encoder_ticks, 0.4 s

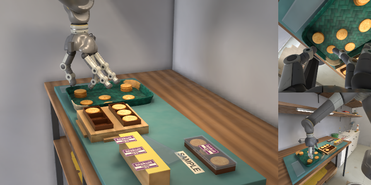R joints -32 26 0 97 -18 67 61, 530 294 90, -1 0 -100, 68 -73 -1, 51, tips 0 -38 175, 30 123 159, 0 36 178, -30 124 157. Torso joints 682. Base. Camera 225 -897 467, 38 86 -33, 91 -40 0
1688,2348,2052,3152,1839,2812,2740,51,0,-38,175,30,123,159,0,36,178,-30,124,157,682,0,0,2048

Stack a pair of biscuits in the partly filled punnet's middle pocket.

1647,2386,2040,3117,1852,2797,2861,51,0,-38,175,30,125,156,0,36,178,-30,125,157,682,0,0,2048
